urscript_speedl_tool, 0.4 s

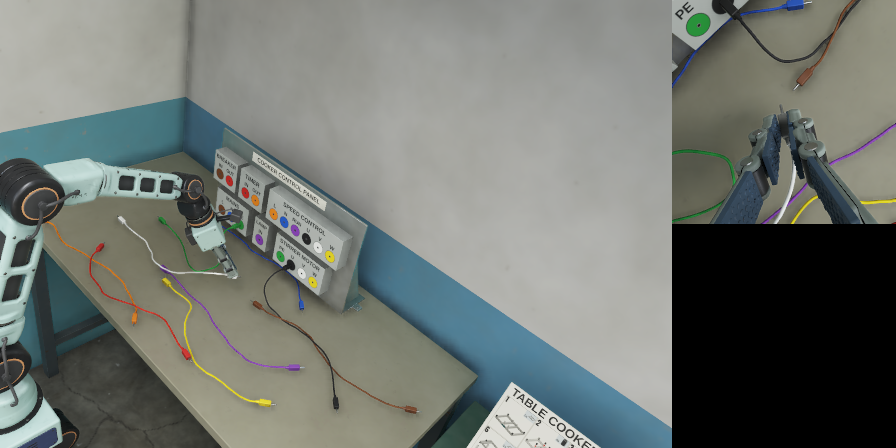R -81 962 1103, 43 89 14, 32 0 -95, 10. Base. Camera 1072, 12 57 81, 98 -20 0

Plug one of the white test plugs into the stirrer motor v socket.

speedl(in_tool([0.085, 0.074, 0.031, 0.30, 0.20, -0.56]), a=5)
rq_move(254)
set_base([0.000, 0.000, 0.000])
